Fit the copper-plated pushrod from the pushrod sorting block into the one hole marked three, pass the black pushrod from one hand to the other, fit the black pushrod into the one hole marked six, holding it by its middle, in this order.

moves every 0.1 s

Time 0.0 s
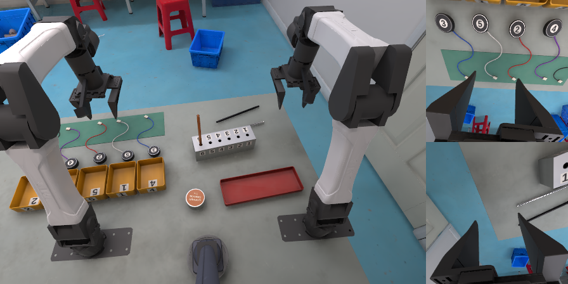C555 R564631376499600501400499493075 L416631365501600501400501491075

hold
R492499500503498501500
R478496499507494504494
R462492494511490506500
R446486489514486507496
R435483483515483508500
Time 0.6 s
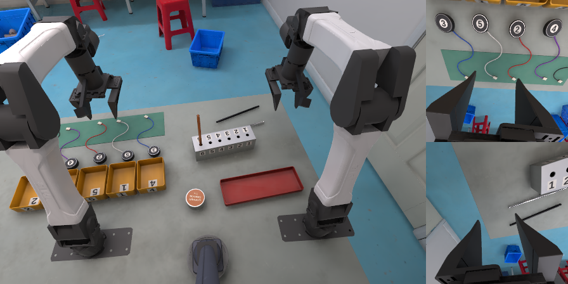C555 R558630374497600505401498486065 L416631365501600501400501491075

R430481479515482508496
R430481477515482508500
R431480476515482507496
R431479476516481506500
R429478477516481506496
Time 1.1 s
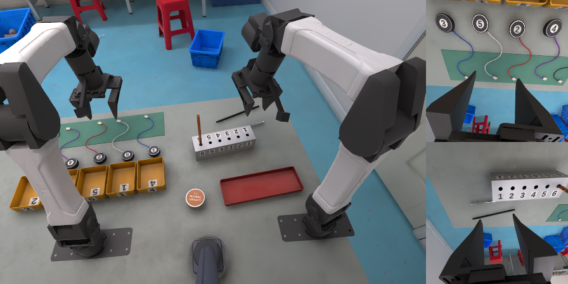C555 R533623364485597519409494460057 L416631365501600501400501491075

R429478477516481506500
R429478478516481506497
R433479479515482507500
R440480481514483506500
R451484484511485505500
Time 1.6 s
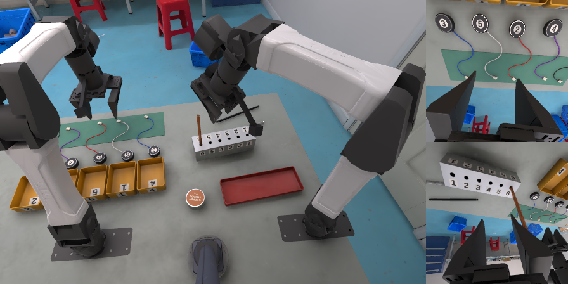C555 R506615353471591529425497434050 L416631365501600501400501491075

R461489487509488503500
R474493492506491502500
R485496497
hold
hold
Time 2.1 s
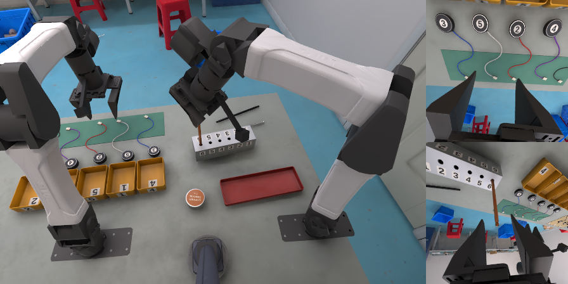C555 R494612347463588531435500424050 L416631365501600501400501491075

R497501504502500500497
R494508506500501501500
R490517509497503502491
R487524511
R485527512497503503493
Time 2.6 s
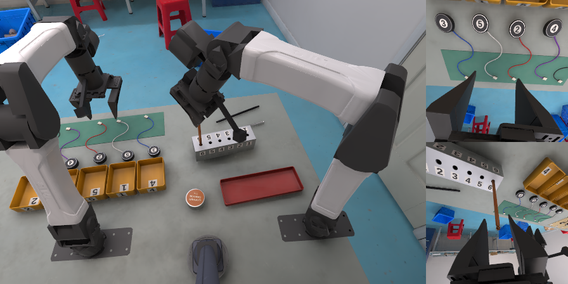C555 R493615349465588530434499425041 L416631365501600501400501491075

R487526510498501502500
R490523508498501501500
R493517506
R494510504500500501500
hold
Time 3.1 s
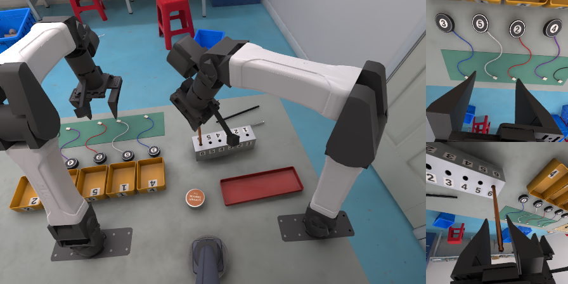C555 R491623351466590528433498426034 L416631365501600501400501491075

R496501502500500501466
R497501501500500501500
hold
hold
hold
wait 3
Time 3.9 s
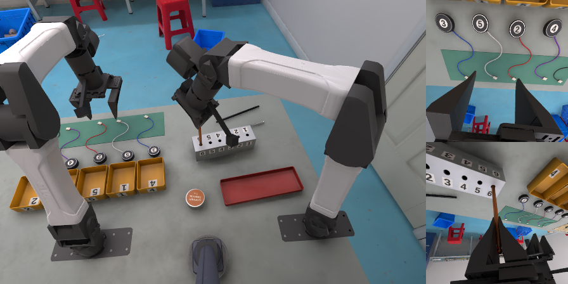C555 R490624351466589528433498426007 L416631365501600501400501491075

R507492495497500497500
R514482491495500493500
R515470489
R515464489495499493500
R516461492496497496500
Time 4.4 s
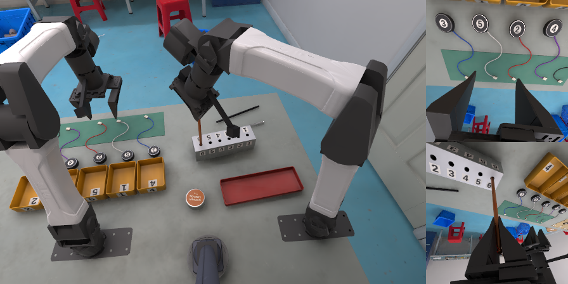C555 R491614351466590528433498426007 L416631365501600501400501491075

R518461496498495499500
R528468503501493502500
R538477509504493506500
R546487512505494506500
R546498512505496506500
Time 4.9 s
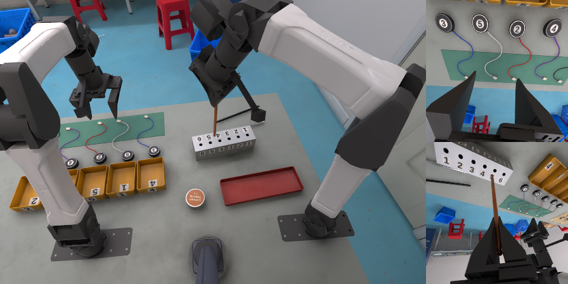C555 R504604353462588529434497425007 L416631365501600501400501491075

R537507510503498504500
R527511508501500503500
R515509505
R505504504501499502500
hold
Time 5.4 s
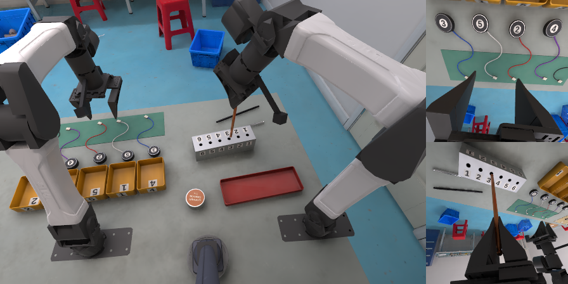C555 R514608355462588529433496426007 L416631365501600501400501491075

hold
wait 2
R497501504501499501500
R496504506500500500500
R495507508499500499500
R494509508498500499500
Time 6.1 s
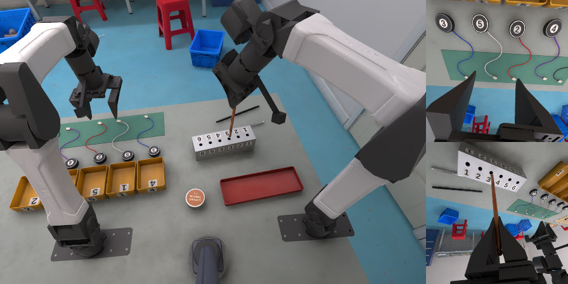C555 R514609356463588529433496426007 L416631365501600501400501491075

R494509507498500499500
R494509506498500499500
R494508507
R493508509
R492508509503501502500
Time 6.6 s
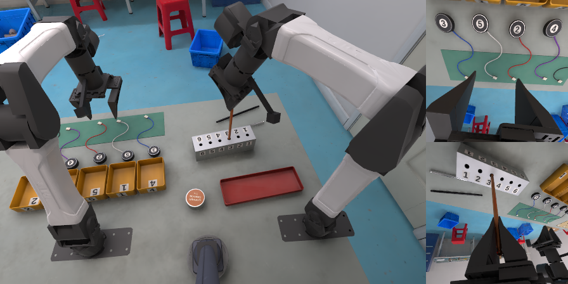C555 R513613358465590526433496426007 L416631365501600501400501491075

R492509509505501503500
R492512507507501503500
R494512506
R493512506507501504500
R494512506505500504500
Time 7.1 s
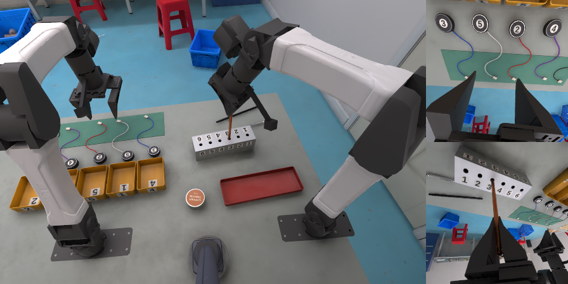C555 R512619357466590528433497426007 L416631365501600501400501491075

R494512506
R495512506503500503500
R496511504503500502500
R498509503502500501500
hold
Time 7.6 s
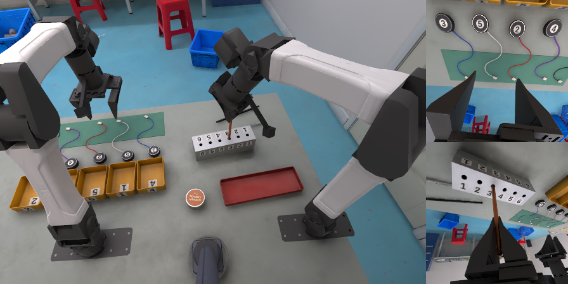C555 R512625357465590528433497426007 L416631365501600501400501491075

R498501503
hold
hold
R500500500500500500500
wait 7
R500500500500500500523
hold
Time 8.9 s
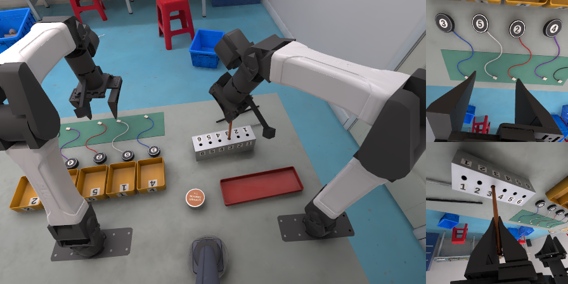C555 R512625357465589528433497426017 L416631365501600501400501491075

hold
hold
hold
hold
R509492489497499498504
R519482479495497496509
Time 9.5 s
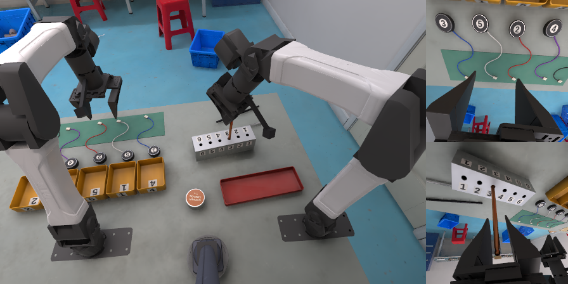C555 R512625357465589528433497426033 L416631365501600501400501491075

R526465472495493495500
R531456472496488495500
R532466486497481494500
R532485502499475493500
R531507514499471491500
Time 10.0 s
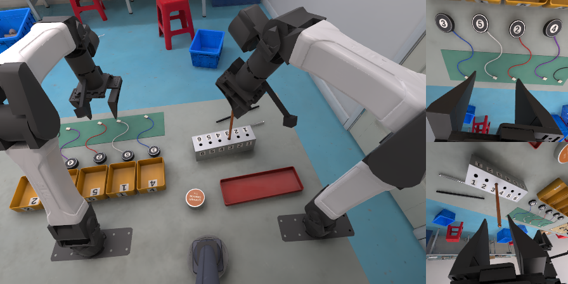C555 R520612353465590526439499421039 L416631365501600501400501491075

R529521522499468490503
R526526527499467490500
R525529530500468489500
R523529533500468489500
R523529535500469488500
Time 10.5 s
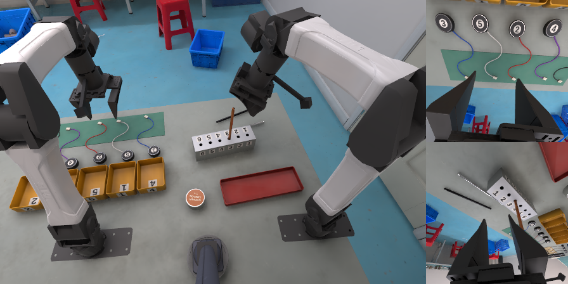C555 R531621364472595513468504405042 L416631365501600501400501491075

R521529537500469488500
R519529538500469488500
R517529539499470488500
R515528540499470488500
R513528542498470489500
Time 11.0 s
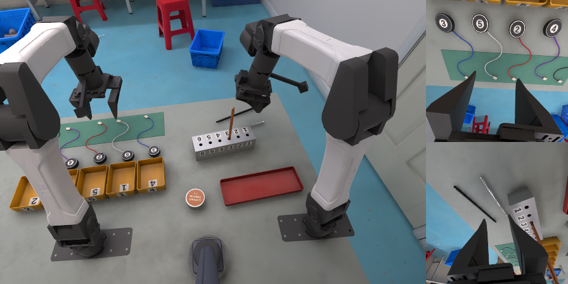C555 R537632378482598504500504400042 L416631365501600501400501491075

R512527543498470489500
R510527545498471489500
R509527544498472489500
R509526541498475490500
R508524536498478491500
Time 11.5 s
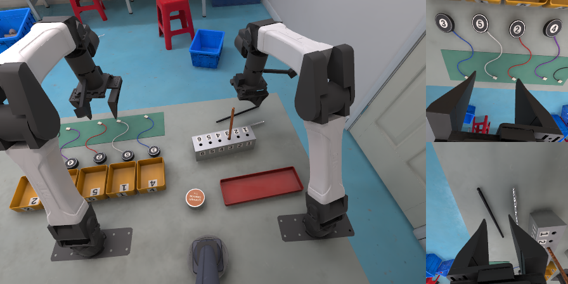C555 R539642395493600499530501405042 L416631365501600501400501491075

R507520529
R505515522499489495500
R504510514499493497500
hold
hold
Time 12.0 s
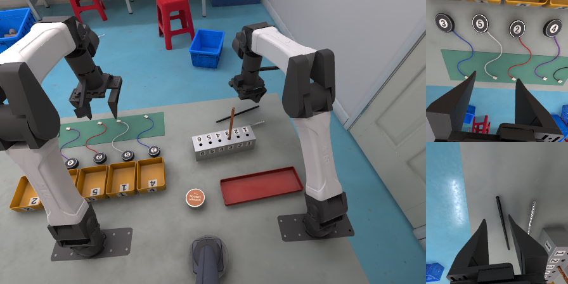C555 R540648404498600498542499409042 L416631365501600501400501491075

hold
R501511505503499498493
R500522509505500497491
R500530509
R500530509505501498500
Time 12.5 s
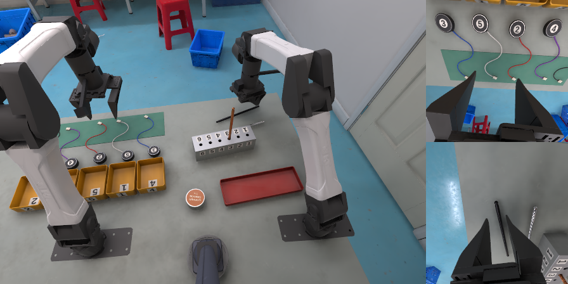C555 R541653403500600497543497410033 L416631365501600501400501491075

R499528505503501499500
R499525500501500499500
R499518498500500499500
R500511500
R500507501500501500467
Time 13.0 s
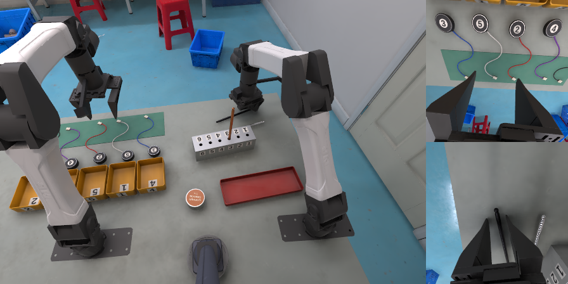C555 R541660403502600498543498410032 L416631365501600501400501491075

hold
hold
hold
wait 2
R496492490495502503500 L511496506506500497500
R491477483492504506500 L522491512513501493496
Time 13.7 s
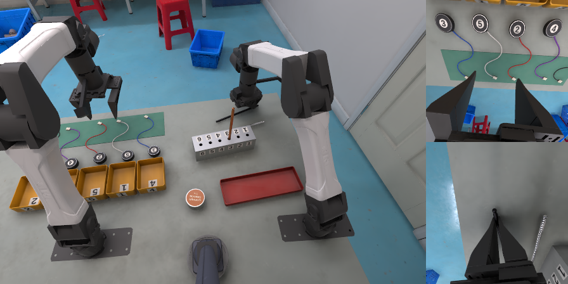C555 R541660404502600499543498410007 L416631365501600501400501492075

R479462478492507513500 L534482515519502490500
R468453474493510519500 L543474516524503487497
R461451475495512524500 L548470515526504486500
R456453479497513527500 L550467513527504486497
R456457481498513529500 L550465513527504486500
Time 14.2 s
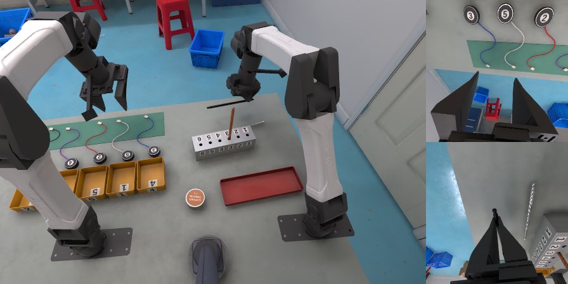C555 R532645399482598497536503407007 L429623366513596524401513499066

R456460482498513530500 L549463513527504486497
R456461482499513531500 L549462513527504486500
R456463483499513532500 L549462513527505487497
R455463485500513532500 L549461512527505487500
R455461487500513533500 L548459513527504487500
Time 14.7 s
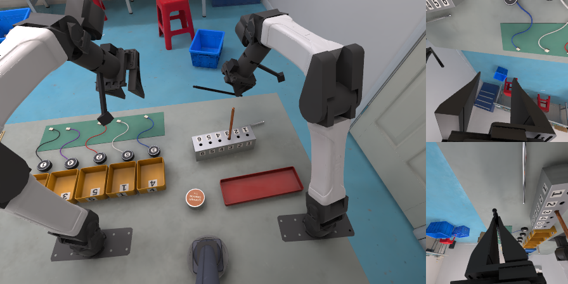C555 R519632391452588500519511402007 L447610367528582550404525513060

R454460489500513533500 L547458513528504487500
R453457490500513534500 L546457514529503487495
R453455490500512534500 L545456514529503487500
R454454490501512534500 L544455514529503487497
R456454490501512534500 L543455513529503487500
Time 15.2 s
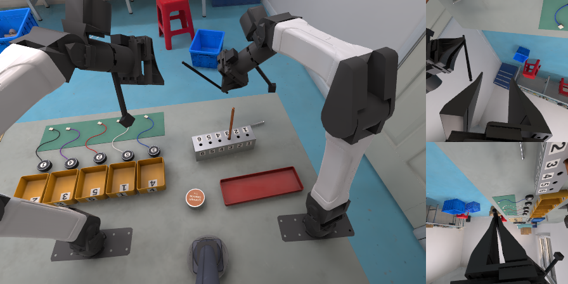C555 R507620384426567508501513401007 L463598368543560568410532529052

R459455489501512533500 L543457511527503487500
R463458489501510530500 L539462508525503488500
R468463489501509526500 L535467505521503490497
R476473489501506519500 L527476502516503492500
R484484490 L520485499511502495500
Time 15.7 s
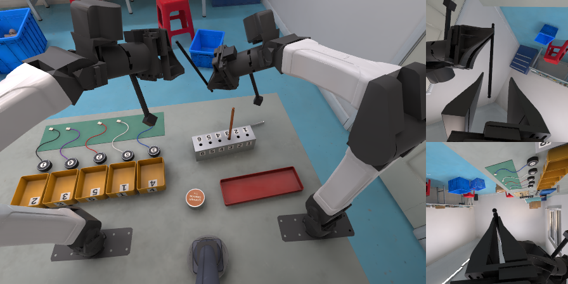C555 R496610377412544517486509401007 L478588368554536576416533544049

R490490494501502508500 L512491499507501496500
hold
hold
hold
R498494501 L508498507501501496500
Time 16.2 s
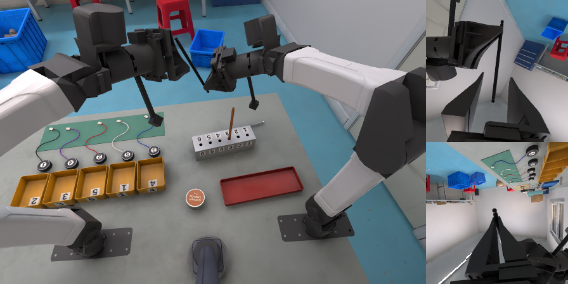C555 R494609375410539518483508402007 L481587367556531577418532547049

L515501513500503494495
L520507520498504493500
L523511524498504493493
L522509525499503495500
L521507525500502496496
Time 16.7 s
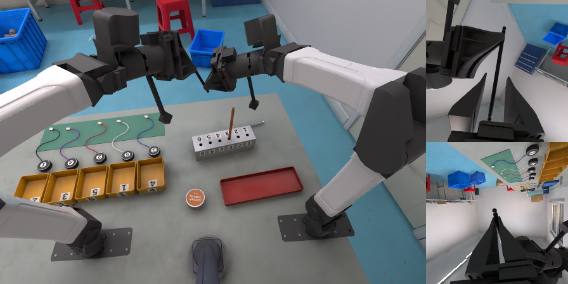C555 R494609375410539518483508402007 L486592373559532574420537547038

L518505522501501498500
L514504519501500498500
L510502513501499499500
L506499509
hold
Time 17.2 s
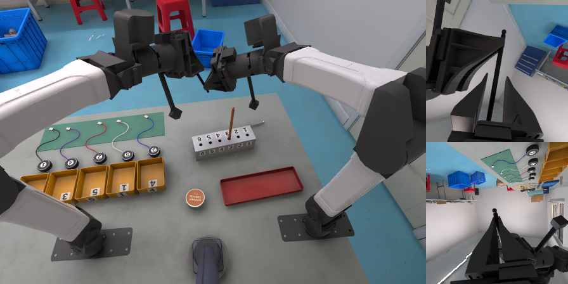C555 R494609375410539518483508402007 L491596379559533573420538547034

L501496504501499498466
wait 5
R500500500500500500500
hold
hold
hold
R500500500
hold
hold
hold
R500500500500500500519
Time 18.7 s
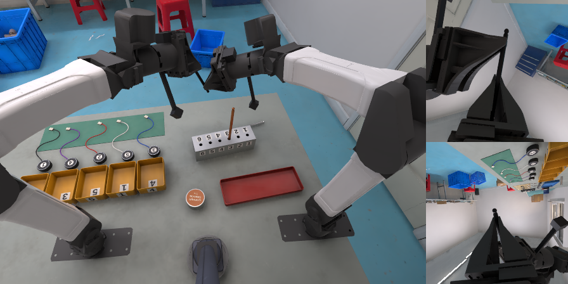C555 R494609375410539519483508402007 L491595380559532574421538547006

hold
hold
hold
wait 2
R509498492499497500504
R518496485498495500509 L500499501501499501500
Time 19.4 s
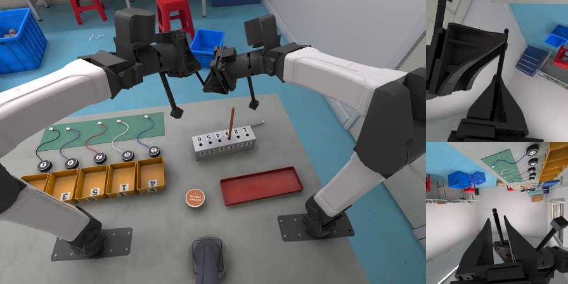C555 R495609376410539519483508402026 L491595380559532574421538547006

R528491481 L495509494501499507500
R532488481497495500503 L490520486502498514500
R530487486498497500500 L486532474502498520500
R525487491500499501500 L485538464502498524500
R517490494 L487541460502499525500
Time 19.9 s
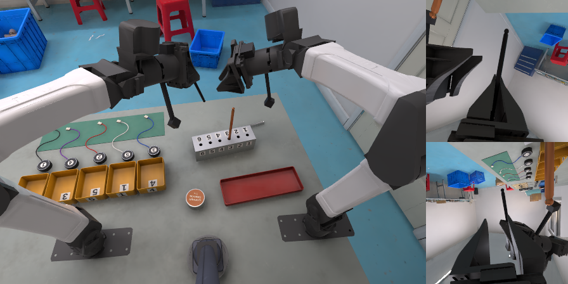C555 R505604373410539518484508402038 L490602373555539574417528548006

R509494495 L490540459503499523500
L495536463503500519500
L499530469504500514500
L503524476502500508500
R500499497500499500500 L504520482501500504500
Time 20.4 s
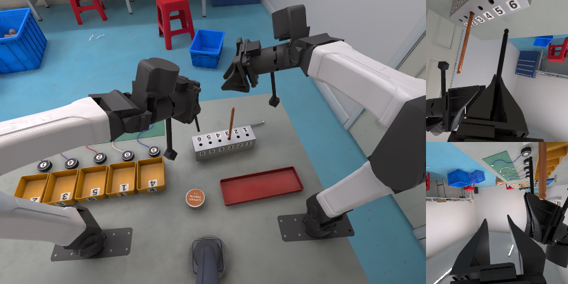C555 R508603372409538518484508402038 L490615359549549572415510551006

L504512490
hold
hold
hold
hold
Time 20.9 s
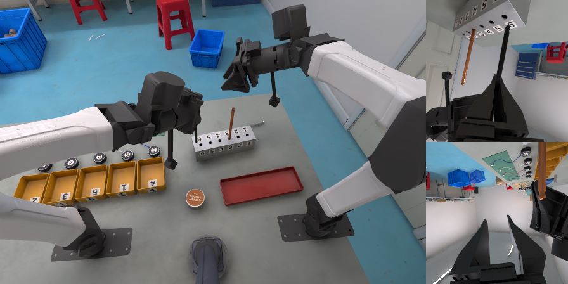C555 R507603372409538518484508402038 L491620354547552571415507552006

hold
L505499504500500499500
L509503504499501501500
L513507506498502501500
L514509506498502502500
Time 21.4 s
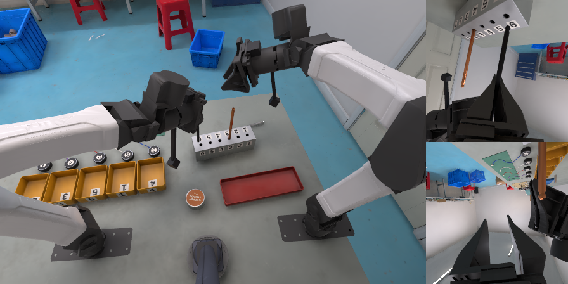C555 R507603372409538518484508402038 L492622355547553571415506552006

hold
L508503503
hold
hold
hold
L505498502
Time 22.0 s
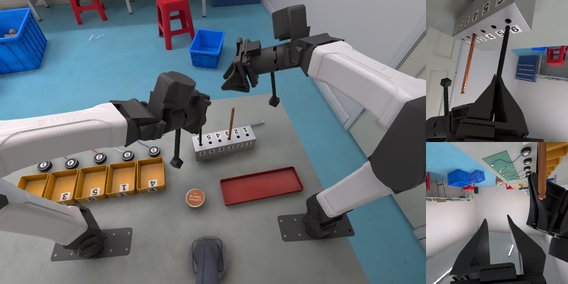C555 R507603372409538518484508402038 L494624356546555569415505553006

L505501502500501500500
L506504503
L507503506501500499500
L509500508503500497500
L509494509508500493500
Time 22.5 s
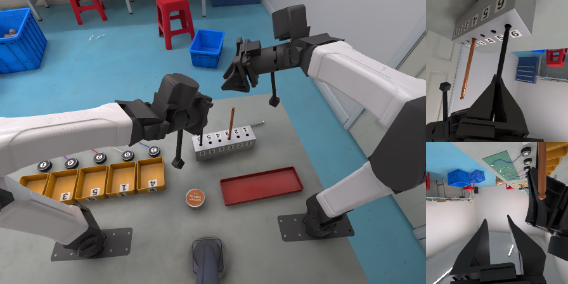C555 R507603372409538518484508402038 L495626356546557569415505553006

L508491509514500489500
L504496504516500488500
L500503500514500489500
L499512498509500492500
L500513499505500495500
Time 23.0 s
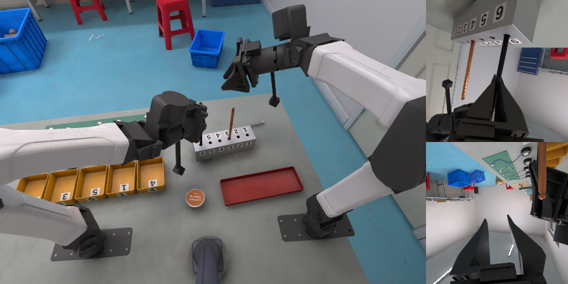C555 R507603372409538518484508402038 L494630356550544574416506553006

L501516499
L501518499500500499500
L500520499499500500500
L498520497497501502500
L498519495
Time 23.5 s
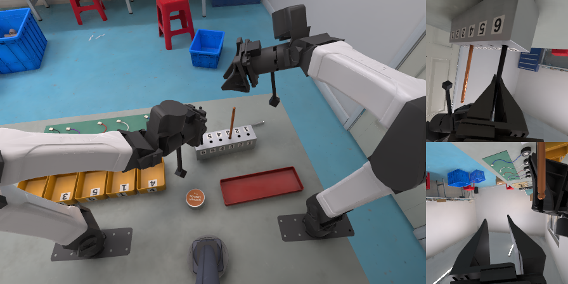C555 R507603372409538518484508402038 L494634356551540576415506553006

hold
hold
hold
L498504497500500500500
L498496500504500498500
L498496501504500497500
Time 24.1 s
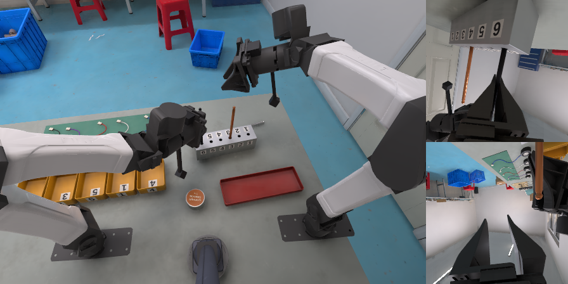C555 R507603372409538518484508402038 L494634356551539577416507553006

L499497501
L501500501
L502502501
L502505501502500499500
L501507501
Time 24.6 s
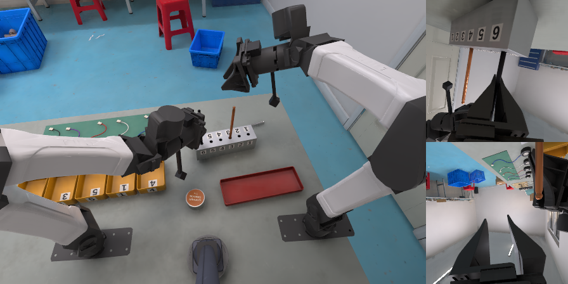C555 R507603372409538518484508402038 L494635356552537577416507553006

L500508501501500500500
L499508501
L499506501
hold
L499503500500500501500
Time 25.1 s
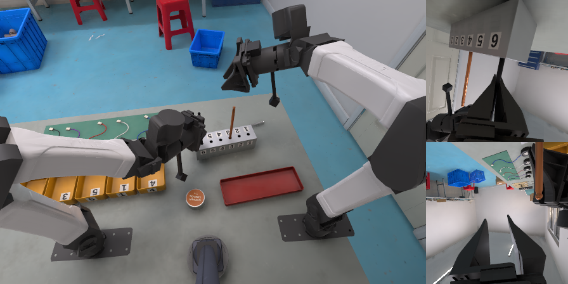C555 R507603372409538518484508402038 L494637356552536577416507553006

L499503500
hold
L499503500500500501524
hold
hold
L499502500500500501500
